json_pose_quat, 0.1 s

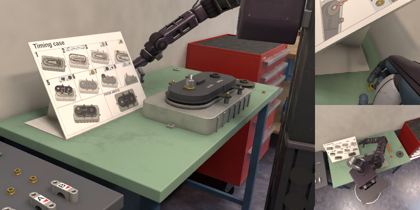R 524 -246 51, -1 1 -100, 90 44 0, 13, tips 14 21 90, 14 57 91, 6 36 62, -9 34 55, -18 33 50. Base. Camera 63 1064 455, 24 -91 -33, -96 -28 7
{"arm": {"position": [0.524, -0.246, 0.051], "rotation": [0.004, -0.530, -0.848, -0.001], "gripper": 0.013, "thumb": [0.014, 0.021, 0.090], "index": [0.014, 0.057, 0.091], "middle": [0.006, 0.036, 0.062], "ring": [-0.009, 0.034, 0.055], "little": [-0.018, 0.033, 0.050]}, "base": [0.000, 0.000, 0.000]}

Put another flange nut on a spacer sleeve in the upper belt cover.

{"arm": {"position": [0.570, -0.255, 0.028], "rotation": [0.001, -0.589, -0.808, -0.001], "thumb": [0.015, 0.021, 0.090], "little": [-0.018, 0.033, 0.049]}}
